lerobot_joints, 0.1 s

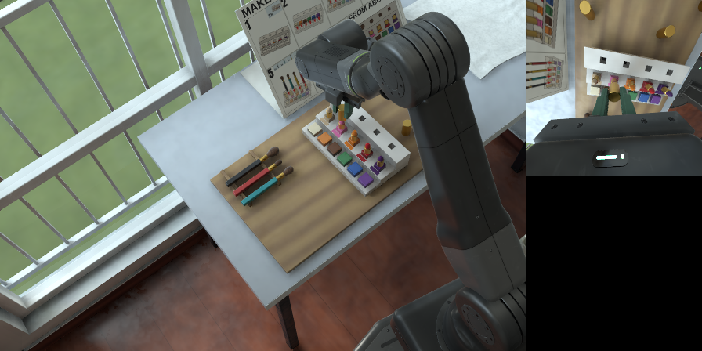R joints -6 48 79 0 53 69, 609 -5 123, 0 0 -100, -89 -46 0, 20. Torso joints 419. Base. Camera -56 379 1251, 46 -12 -88, -42 -90 -10
{"j1.pos": -6.4, "j2.pos": 48.1, "j3.pos": 78.9, "j4.pos": -0.2, "j5.pos": 53.2, "j6.pos": 69.0, "grip.pos": 18, "t1.pos": 418.9, "forward.pos": 0.0, "left.pos": 0.0, "turn_left.pos": 0.0}

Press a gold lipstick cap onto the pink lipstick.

{"j1.pos": -6.4, "j2.pos": 48.1, "j3.pos": 78.8, "j4.pos": -0.2, "j5.pos": 53.3, "j6.pos": 69.0, "grip.pos": 0, "t1.pos": 418.9, "forward.pos": -0.2, "left.pos": 0.1, "turn_left.pos": 0.0}
